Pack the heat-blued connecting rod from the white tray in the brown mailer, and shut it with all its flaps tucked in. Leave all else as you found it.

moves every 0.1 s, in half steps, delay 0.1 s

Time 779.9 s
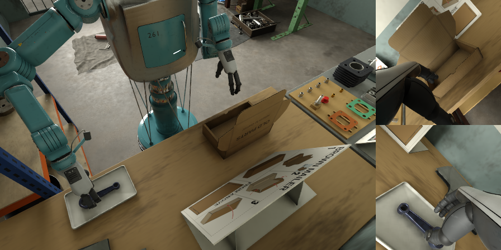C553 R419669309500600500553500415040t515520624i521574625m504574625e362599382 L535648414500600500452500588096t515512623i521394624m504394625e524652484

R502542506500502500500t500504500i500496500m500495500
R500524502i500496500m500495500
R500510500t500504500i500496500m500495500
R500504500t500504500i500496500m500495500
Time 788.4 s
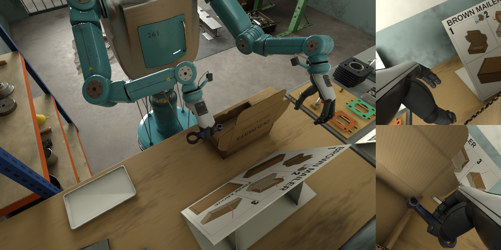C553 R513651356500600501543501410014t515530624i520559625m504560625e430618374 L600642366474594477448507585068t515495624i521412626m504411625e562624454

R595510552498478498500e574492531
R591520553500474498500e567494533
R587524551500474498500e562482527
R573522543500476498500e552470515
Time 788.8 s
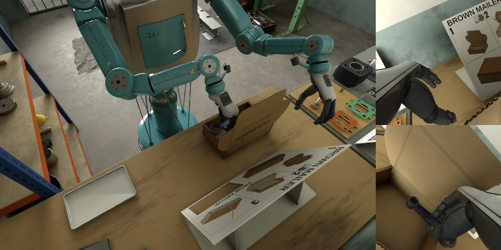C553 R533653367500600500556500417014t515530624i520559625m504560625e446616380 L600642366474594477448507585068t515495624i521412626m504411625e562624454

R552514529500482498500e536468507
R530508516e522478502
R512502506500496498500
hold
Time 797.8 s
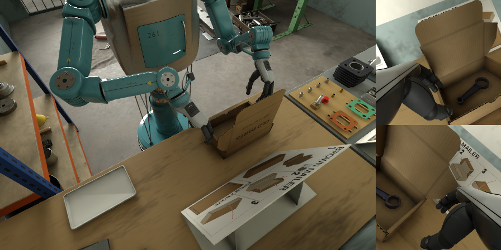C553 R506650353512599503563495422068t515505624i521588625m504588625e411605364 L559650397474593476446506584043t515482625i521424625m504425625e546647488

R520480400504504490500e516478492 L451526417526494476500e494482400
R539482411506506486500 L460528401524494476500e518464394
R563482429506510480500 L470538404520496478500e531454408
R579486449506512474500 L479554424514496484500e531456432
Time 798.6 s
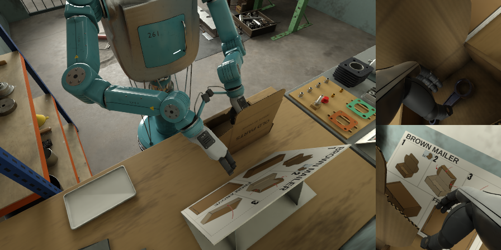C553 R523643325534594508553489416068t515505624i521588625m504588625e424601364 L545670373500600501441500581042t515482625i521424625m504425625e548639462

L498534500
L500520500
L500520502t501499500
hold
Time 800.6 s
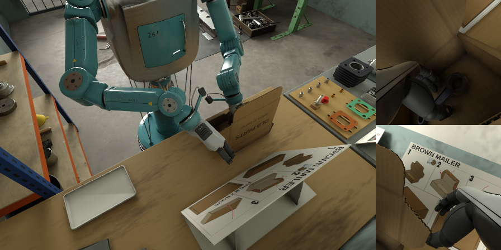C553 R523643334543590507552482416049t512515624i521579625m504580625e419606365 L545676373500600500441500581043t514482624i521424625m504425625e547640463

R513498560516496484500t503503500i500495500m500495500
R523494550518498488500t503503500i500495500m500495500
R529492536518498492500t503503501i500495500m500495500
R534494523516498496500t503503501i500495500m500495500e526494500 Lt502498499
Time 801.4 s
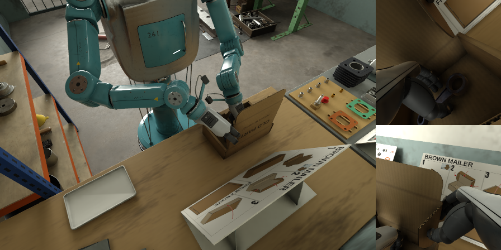C553 R532641348553582523553490416027t512524624i521567626m504567625e420610367 L545676372500600499441501581039t518479624i521425626m504425625e547640463

R512502502t503502500i500494500m500495500 Lt498501501
R512502500t503499500i500497500m500495500 Lt498502501
R510504500i500500499m500495500 Lt497503501
R510504500m500495500 Lt496504500
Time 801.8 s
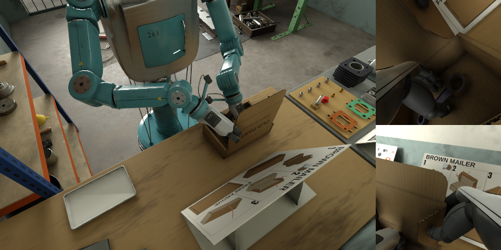C553 R534641348553582523553490416021t512526624i521562626m504561625e423610368 L545676372500600499441501580038t518478624i521425626m504425625e547640463

Rt503502500i500498500m500500499
R506504500t503513497i500491498m500498498 Lt496505500
R506504500t504523493i500485495m500495497 Lt496505500
Rt505528490i499483493m501491496 Lt496505500i500498499
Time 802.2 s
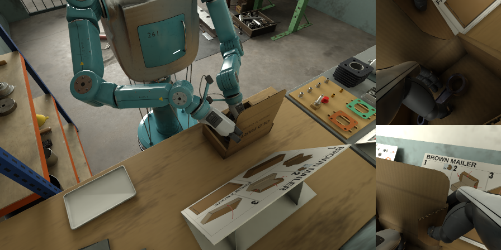C553 R534641348553582523553490416014t513529623i521559625m504559624e424610368 L545676372500600499441501580039t517480624i521425626m504425625e547640463

Rt503519494i499487495m501494498
R500502498t500508498i500491497m500496499 Lt496505501
Ri500491497 Lt495506501
Rt500510497i500490497m500495499 Lt497503501i500499501
Rt500511497i499490497 Lt499498500i500502501m500501500
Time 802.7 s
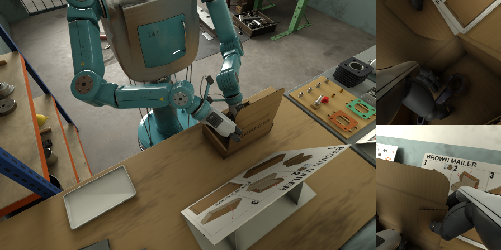C553 R535641348553582523553490416001t515537622i521553624m504554623e424610368 L545676372500600500441500580041t516480624i521423625m504425625e547640463

Rt500513496i499489496m500495499 Lt500496500i500503500
R502504500t500516494i499488495m500494498 Lt500497500
Rt501519492i499486493m500494497 Lt499499500
Rt500510496i499493497m500497498 Lt500492499i500505500m500503500
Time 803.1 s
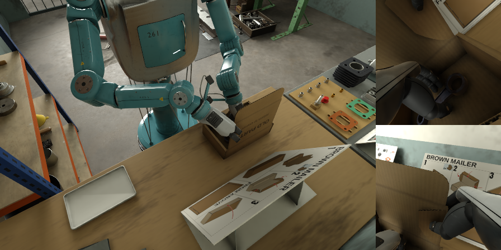C553 R535641348553582523553490416001t515537623i521553624m504553624e424610368 L545676372500600500441500581038t516478624i521425625m504426625e547640463

Rt500499500i500501500m500501500 Lt500483496i499511498m500507499
Lt502473492i499517496m500510498
R502504500502500500500t500498500i500502500m500502500 L502512504t502476492i499517495m500509497
R500504500t500498500i500502500m500502500 Lt501488497i500512498m500507499
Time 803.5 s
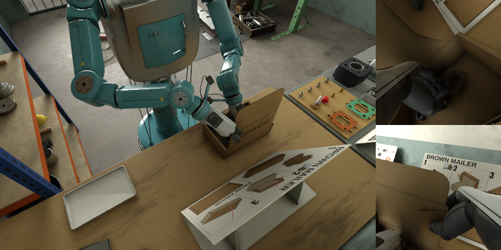C553 R535641348553582523553490416004t514535623i521554624m504554624e424610368 L545677372500600499441501581015t516463621i521433624m504433624e547640463

R494502500t500498500i500502500m500503500 L500508504t500496499i500507499m500503500
R488502498t501491501i500511501m501509500 L498500504t500499500i500505500m500501501
R480502494t501483501i500517500m501518500 L498486504t500501500i500503500m500499500
R470502486t501476500i500523499m501521500 L498458504t500503501i500501500m500499500
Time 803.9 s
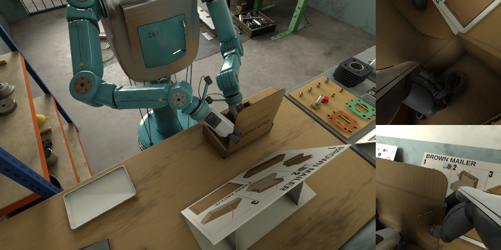C553 R533642348553581524553490416019t514528624i521563625m504561624e423611368 L545676373500600500441500581017t516465622i521433624m504434625e547640463

R460502481498498500500t501480500i500514500m500515501 L500422502i500501500m500501500
R450508487498492504500t500494500i500506501 L498402506496502498500t499508502i500498501m500499501
R440518507494482506500t500504501 L496392514490504494500e524482490
R448520519494480508500t500506500 L496410516490504492500
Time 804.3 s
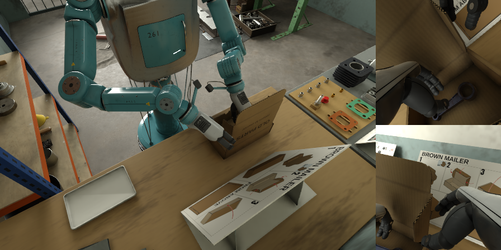C553 R524643345551583525556490418056t515509624i521580625m505580625e415610367 L545660374501600497442503581022t515471624i521433625m504433625e548638461

R474512514t500504500 L498454508m500499500
R494502504500496502500
hold
hold
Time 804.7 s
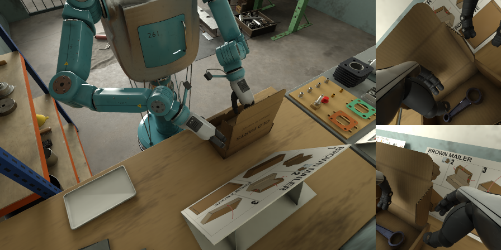C553 R519645348547584526562490422051t515514624i521580626m505580625e409609366 L544651375504600494443507582026t515474624i521432625m504432625e551636460

R492504510498494502500 L504482502498500500500t500499500i500501500m500501500
R482510522496488504500 L510460502498502498500t501497500i500502500
R471514534494482506500 L516432502496502496500t501493499i500504499m500502500
R467518545492476510500 L520412502494502496500t500499500i500501500m500501500
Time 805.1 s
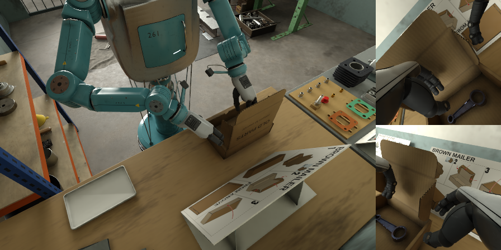C553 R516646351543586527567490426051t515514624i521580626m505580625e407609366 L546645375505600493443509582024t515472624i521434625m504433625e552635459

R471522550492472512500 L522402502492502496500t500502500i500499500
R479524554492470512500 L522402502494502496500
R485524554492470510500 L524404496494502494500
R489522552492470510500 L528408486492504494500
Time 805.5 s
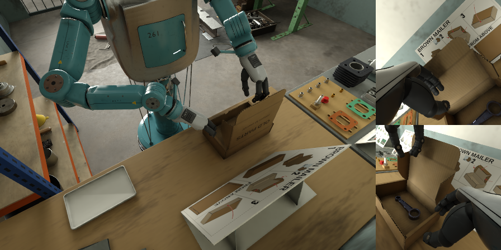C553 R510651362531591529581491442051t515514624i521580626m505580625e403608366 L551625375508599488445515582024t515472624i521434625m504434625e556629453

R491522550492470510500 L538424471492504494500
R493520546492472510500 L545446459490504494500e522460482
R495516536494478508500 L543472457490504494500
R496512524496484506500 L535490465492502494500
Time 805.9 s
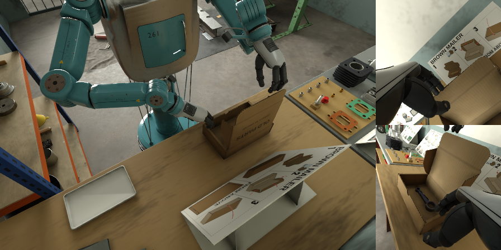C553 R508656372518594529591494460051t515514624i521580626m505580625e403607366 L559611368511597481448522583024t515473624i521434625m504434625e560619447

R498506512498492504500 L520498480
R500502504
hold
hold
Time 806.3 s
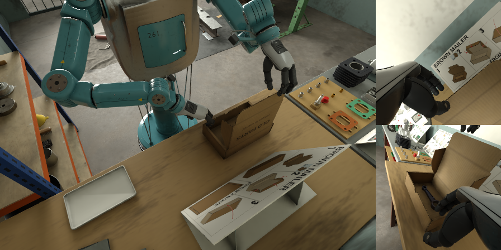C553 R507657374515595528594496465051t515514624i521580626m505580625e405607366 L562610365513597478449525582024t515473624i521434625m504434625e561618447

hold
hold
hold
R500500502 L498500502
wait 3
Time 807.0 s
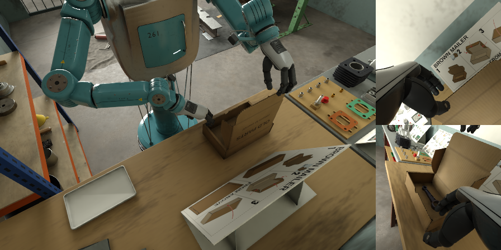C553 R507657374515595528593496465051t515514624i521580626m505580625e405607366 L562610365513597478449525582024t515473624i521434625m504434625e561618447

R500502500 L500504498t500496500i500504500m500505500
R498506500e500494498 L500510498
R498512498 L500518498t500496500i500504500m500505500
R500514498 L500524500t500497500i500504500m500505500
R500514500 L500526500t500497500i500504500m500505500
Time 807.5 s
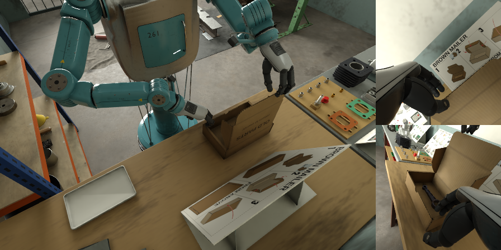C553 R507658374515595528593496465051t515514624i521580626m505580625e405607366 L562612365513597478449525582016t515469624i521437625m504439625e561619448

R500512500 L500524500t500497500i500504500m500505500
R500510500 L500514500t500497500i500505500m500505500
R500508500 L500506500t500497500i500505500m500505500
L500504500498500498500t500497500i500505500m500505500
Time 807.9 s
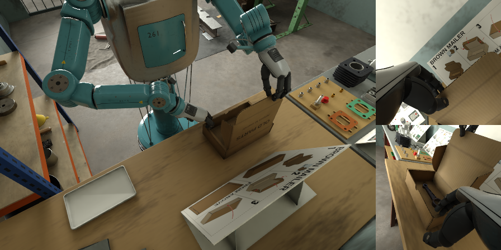C553 R507660374515595528593496465051t515514624i521580626m505579625e405608366 L562616365513597478449525582007t515466624i521442625m504445625e561621450

R498508500 L498504502496500496500t500496500i500505500
Rm499501501 L496502506486500492500t499500500i500503500m500501499
R498506500500500502500 L494504510478500486500t501491497i500506497m500504497
L492506512472500482500t502481492i499512494m501508496
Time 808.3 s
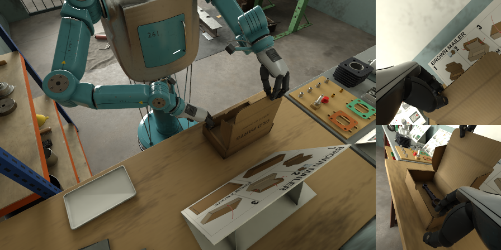C553 R507660374516595528593495465050t515514624i521580626m505579624e405608366 L562617365516595474450531581001t515463624i521447626m504448626e561623452

L492506512470500480500t503474488i499516492m501510495
L492506514468500481500
L492508514468500481500m501511494
Rm499502502 L492510516468500481500i503517492
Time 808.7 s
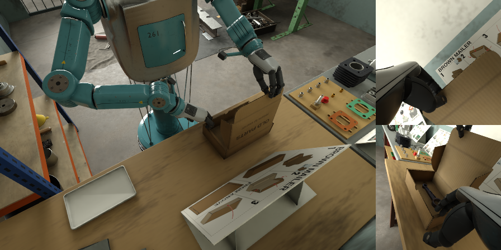C553 R507660374516595528594495465050t515514624i521580626m504579625e405608366 L560617367528584454456554572000t514460623i517448625m504448625e560631462

L492512516468500481500e493530558
L492514514468500481500
L490518514470500480500
L488522516470500482500t503478490m498513493
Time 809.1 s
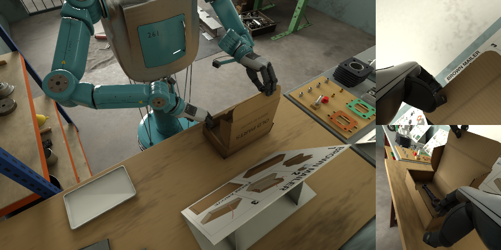C553 R507660374516595527593495465050t515514624i521580626m504578626e405608366 L559618370539567437465574557000t515460623i520447625m507447626e559638474

Rm500503501 L486528520472500482500
L486538520476500484500
L488546520480500486500
L492548514486500492500e481514534
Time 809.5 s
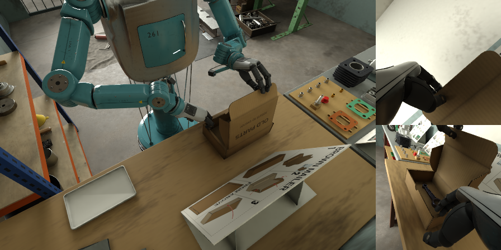C553 R507660374516595527593495465050t515514624i521580626m504579626e405608366 L556620374546547425475588540000t514459622i520447625m501447626e553643485

Rm500502500 L496542506494500496500t504479490m504511494
L502530498498498498500
L502518496
L502514496502500502500
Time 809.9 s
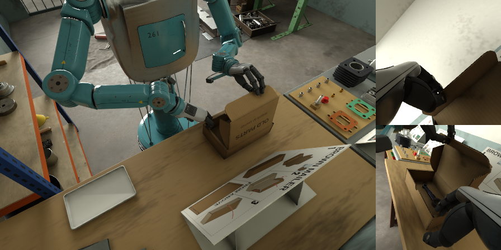C553 R507660374516595527593495465050t515514624i521580626m504579625e405608366 L554625377548538421480592533000t515459623i520447625m503447626e550645491

L502512496
hold
Lt502483493i500512495m501508497
L502516496506500504500t501495498i500504499m500502499
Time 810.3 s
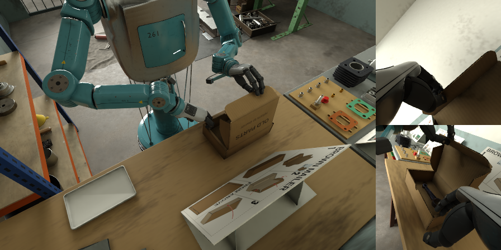C553 R507660374515595527593495465051t515514624i521580626m504579625e405608366 L554626377548538421481593532000t515459623i520447625m504447626e550645491

L500522496510500508500t500501500i500499500m500499500
L500528496516500510500t500501500i500499500
L502532496520500514500t500502500i500499500m500499500
L506532490526498516500t500502500i500499499m500499499
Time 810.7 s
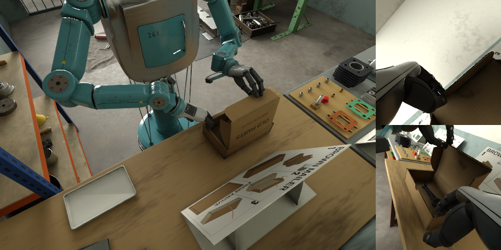C553 R507660374515595527593495465051t515514624i521580626m504579625e405608366 L554629377546545424477589539003t515462623i520444626m503443627e550645491

L510534486528498518500t500506500i500494499m500494499
Rm499502501 L512534482530500520500t500512500i500488499m501488499
L512528482532500521500t501519500i501483499m501486498
R498504498 L508508490532500519500t501520500i501481499m502484496
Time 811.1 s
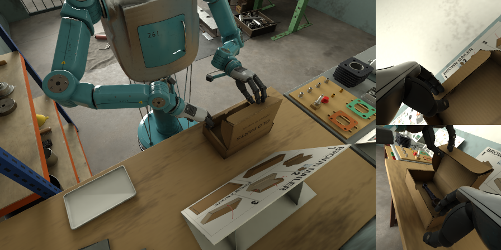C553 R507660374515595528593495465051t515514624i521580626m504579625e405608366 L555635375540564434467577554026t515472624i520434625m503429626e552645487

R496498494 L500490500530500520500t500518500i501478498m502483496e523480460
R496488480 L492468510530500518500i501481499m501484497
R499478460498500500500m500501501 L484452512530500518500t500505500i501486499m500490499
R505482430m501499500 L478448496530502518500i501493500m499500502
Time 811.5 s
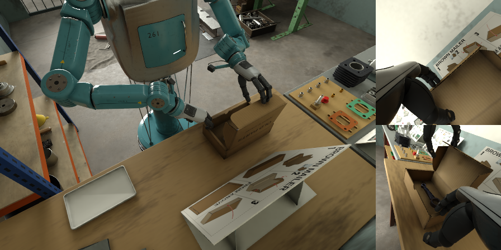C553 R506658371515595528594496465051t515514624i521580626m503581626e404607366 L554632377531581450458559569070t515492624i521408624m505408622e556641479

R515494408498500498500m501498499 L472452476530506516500i500503501m499506503
R530502398 L467460463532508515500t500500501i500508502
R542508399 L465468455532506515500i499509502m500504501e484448396
R555514407498500500500 L463482455532506517500e489442410
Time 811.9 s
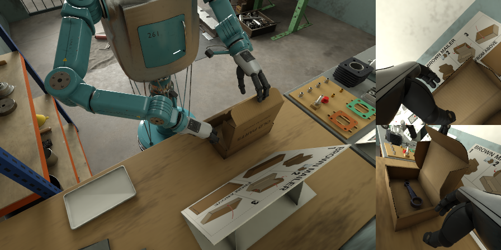C553 R511657352516595527594495465051t515514624i521580626m504579625e409604364 L548623372519593468455537581067t515493624i521410625m504412625e555634460

R561520423 L461496457530506518500e493442428
R565524461496500498500 L469502466524506514500i500501500e499450448
R564526495 L478502476516504510500e503462466
R548520515 L488502488508502506500e504480484
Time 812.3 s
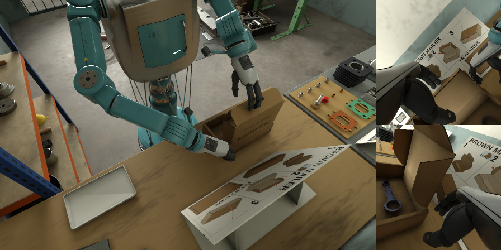C553 R523661340516595526594494466051t515514624i521580626m504579625e428605367 L540622365508599487456515588065t515493625i521414626m504413625e553623445

R532512517
R514506512 L500500500
hold
hold
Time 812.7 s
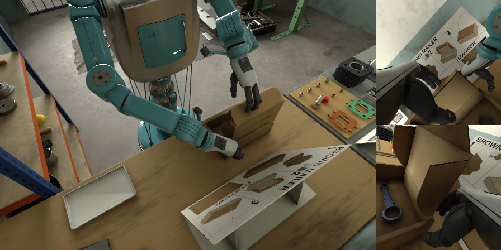C553 R529663343516595525594493465051t515514624i521580626m504579625e436606370 L539622364506599490456512589064t515493625i521414626m504413625e554620442

R500502500 L502502498
R500502502 L506506488502498500500e508488498
R500504504 L510512478504498502500e516478494
R500506504 L512518470504498504500e518474492
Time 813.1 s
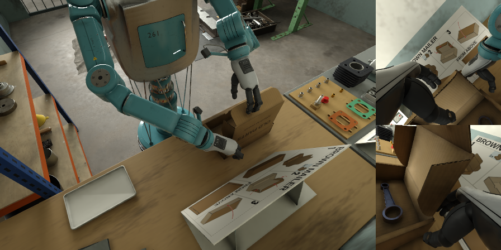C553 R529664343516595525594493465051t515514624i521580626m504579625e436607370 L540623363506599491455511589064t515493625i521414626m504413625e554619442

R500508506 L512526470504496504500e514476492
R500506506 L508522482504498504500e512482496
R500506508 L500514500e512490502
R500508508 L490504516502500502500e514494508
